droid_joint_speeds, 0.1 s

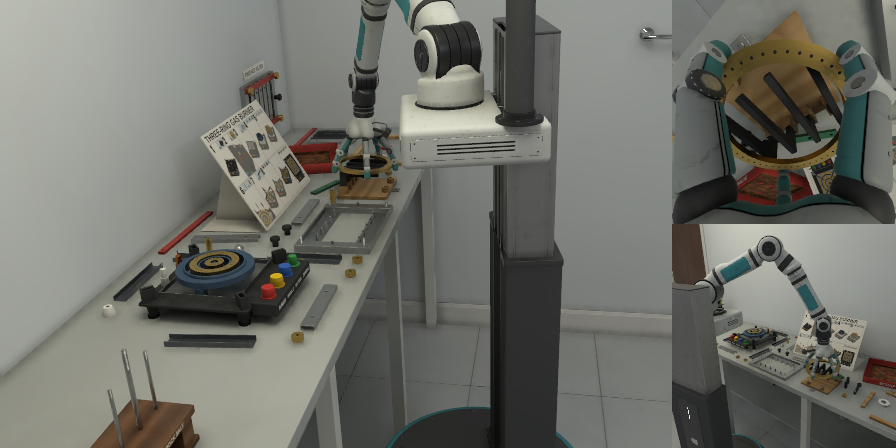R joints 67 53 96 6 29 -63, 285 -506 80, 6 0 -100, 98 -17 6, 158, tips 0 -93 145, 88 -29 145, 54 74 145, -54 74 145, -87 -29 145. Torso joints 869. Base. Camera 146 1563 735, 11 -92 -37, -99 -8 -8

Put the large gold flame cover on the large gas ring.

[-0.01, -0.14, 0.04, -0.02, 0.09, 0.03, 0.04, 0.000, 0.000, 0.000, 0.000, 0.000, 0.000, 0.000, 0.000, 0.000, 0.000, 0.000, 0.000, 0.000, 0.000, 0.000, 0.001, 0.000, 0.000, 0.00]
